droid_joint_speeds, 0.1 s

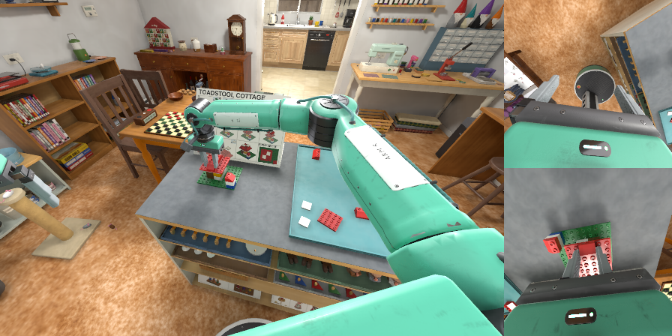R joints 94 7 -100 68 -83 83 -94, 679 22 95, 1 -1 -100, 45 89 -1, 31. L joints 113 77 -89 124 108 -106 73, 415 380 265, 0 0 -100, 39 -92 0, 110. Torso joints 625. Base. Camera 135 -16 562, 71 -16 -68, -22 -98 0

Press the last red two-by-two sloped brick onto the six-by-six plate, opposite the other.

[-0.03, -0.02, -0.01, -0.03, -0.01, -0.02, -0.01, 1.00, -0.01, -0.01, 0.00, -0.01, -0.01, 0.00, -0.01, 0.00, -0.001, 0.000, 0.000, 0.00]
